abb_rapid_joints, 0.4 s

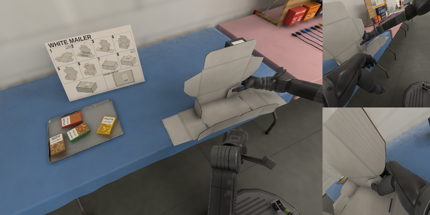R joints 41 23 -46 54 138 -37 -25, 598 -60 817, -5 97 -24, 99 7 7, 4, tips 14 32 124, 21 51 124, 5 50 125, -12 49 119, -28 87 110. L joints -2 37 -16 129 59 -62 -3, 313 106 821, -10 -37 -92, -74 65 -18, 75, tips 15 0 124, 21 -90 125, 4 -89 125, -13 -91 122, -28 -92 108. Torso joints 284. Base. Camera 141 470 1454, 60 -20 -77, -39 -92 -6
T_ROB_R: MoveAbsJ [41.1,22.8,-45.5,53.9,137.8,-37.1,-24.5], vmax, fine, tool0;
T_ROB_R: g_MoveTo 3.6;
T_ROB_R: Set_thumb [14.4,32.0,123.7];
T_ROB_R: Set_index [21.3,51.3,124.4];
T_ROB_R: Set_middle [4.8,50.0,125.2];
T_ROB_R: Set_ring [-11.9,49.2,118.7];
T_ROB_R: Set_little [-28.0,87.5,109.8];
T_ROB_L: MoveAbsJ [-2.2,37.3,-15.9,129.1,59.5,-62.1,-3.3], vmax, fine, tool0;
T_ROB_L: g_MoveTo 74.7;
T_ROB_L: Set_thumb [15.0,0.0,124.3];
T_ROB_L: Set_index [20.6,-90.0,125.3];
T_ROB_L: Set_middle [3.8,-89.3,124.9];
T_ROB_L: Set_ring [-12.7,-90.6,121.7];
T_ROB_L: Set_little [-27.8,-92.4,108.1];
Set_torso [284.3];
Set_base [0.0,0.0,0.0];

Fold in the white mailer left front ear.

T_ROB_R: MoveAbsJ [41.0,22.6,-45.6,53.6,137.7,-37.1,-24.8], vmax, fine, tool0;
T_ROB_R: g_MoveTo 0.0;
T_ROB_R: Set_thumb [7.4,58.8,112.5];
T_ROB_R: Set_index [19.7,41.0,120.5];
T_ROB_R: Set_middle [5.0,35.7,117.0];
T_ROB_R: Set_ring [-11.5,46.0,116.8];
T_ROB_R: Set_little [-28.0,88.7,109.7];
T_ROB_L: MoveAbsJ [-8.5,40.2,-5.3,123.3,76.7,-60.0,-0.1], vmax, fine, tool0;
T_ROB_L: g_MoveTo 67.1;
T_ROB_L: Set_thumb [15.0,-3.8,124.3];
T_ROB_L: Set_index [21.6,-89.5,125.3];
T_ROB_L: Set_middle [3.8,-89.1,125.9];
T_ROB_L: Set_ring [-12.7,-90.3,121.7];
T_ROB_L: Set_little [-27.8,-91.8,108.7];
